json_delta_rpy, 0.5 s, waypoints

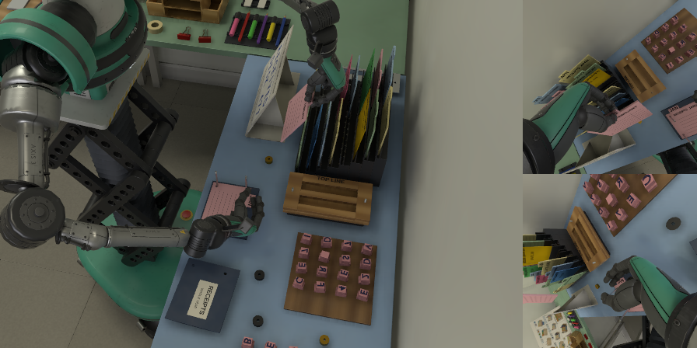R 420 -155 119, -5 100 -7, 54 -3 -84, 19, tips 15 30 124, 24 64 125, 6 64 125, -10 40 66, -21 39 59. L 514 51 274, -46 -3 -88, -88 -7 47, 0, tips 15 -40 124, 23 -54 126, 6 -54 125, -10 -43 56, -22 -41 51. Base. Camera 630 -882 1184, -15 59 -79, 97 25 0

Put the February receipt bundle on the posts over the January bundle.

{"right": {"position": {"x": 41.5, "y": 32.1, "z": 25.3}, "rotation": {"roll": 4.6, "pitch": -16.4, "yaw": 2.1}, "thumb": {"thumb_x": 0.0, "thumb_y": -0.5, "thumb_z": 0.0}, "index": {"index_x": 0.0, "index_y": 0.4, "index_z": 0.0}, "middle": {"middle_x": 0.0, "middle_y": 0.1, "middle_z": 0.0}, "ring": {"ring_x": 0.0, "ring_y": 0.1, "ring_z": 0.2}, "little": {"little_x": 0.4, "little_y": -0.3, "little_z": -0.2}}, "left": {"position": {"x": -15.9, "y": -74.3, "z": -72.3}, "rotation": {"roll": -0.8, "pitch": 11.3, "yaw": 0.7}, "grip": 0.01, "thumb": {"thumb_x": 1.8, "thumb_y": -11.8, "thumb_z": -4.2}, "index": {"index_x": -1.6, "index_y": 6.2, "index_z": -3.0}, "middle": {"middle_x": -0.2, "middle_y": 5.3, "middle_z": -2.9}, "ring": {"ring_x": -0.2, "ring_y": -0.3, "ring_z": -0.4}, "little": {"little_x": 0.7, "little_y": 0.9, "little_z": 0.8}}, "base": {"forward": 0.1, "left": -0.1, "turn_left": 0.0}}
